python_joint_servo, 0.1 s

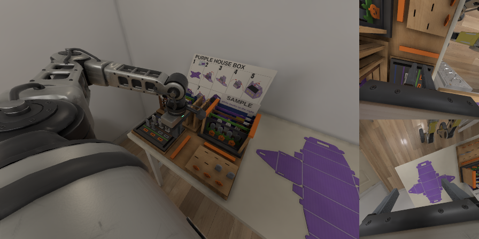R joints -8 131 35 99 -45 102 -150, 342 -316 426, 0 0 -100, 0 100 0, 110. L joints 80 74 -91 132 -99 84 -25, 315 272 101, -1 0 -100, -99 -12 1, 14. Torso joints 427. Base. Head 43 45. Camera 99 56 483, 52 48 -71, 68 -73 0
right.servo_j([-0.132, 2.279, 0.604, 1.726, -0.792, 1.788, -2.625])
right.gripper.move(0.110)
left.servo_j([1.396, 1.297, -1.590, 2.299, -1.727, 1.469, -0.443])
left.gripper.move(0.014)
torso.move(0.427)
base.move(0.000, 0.000, 0.000)
head.move(0.752, 0.785)

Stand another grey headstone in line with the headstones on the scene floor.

left.servo_j([1.380, 1.106, -1.573, 2.301, -1.749, 1.497, -0.244])
